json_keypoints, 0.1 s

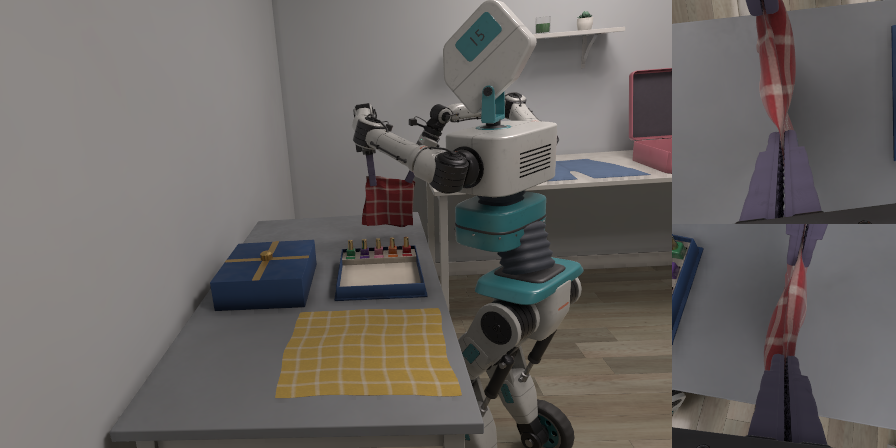R 468 -71 222, 31 35 -88, 74 -67 0, 2. L 559 29 219, -5 -5 -100, -74 67 0, 3. Base. Camera -792 1341 648, 74 -61 -29, -65 -75 -8
{"right": {"points": [430.0, -112.3, 327.5, 459.7, -63.3, 221.5, 475.8, -77.8, 221.5]}, "left": {"points": [564.8, 35.8, 338.4, 550.6, 37.1, 218.7, 567.7, 21.7, 218.8]}, "base": [0.0, 0.0, 0.000]}

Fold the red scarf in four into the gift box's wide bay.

{"right": {"points": [443.4, -124.9, 368.8, 467.9, -73.3, 262.8, 484.2, -84.9, 262.8]}, "left": {"points": [559.5, 37.5, 379.5, 546.4, 36.4, 259.8, 562.7, 24.8, 259.8]}, "base": [0.0, 0.1, 0.000]}
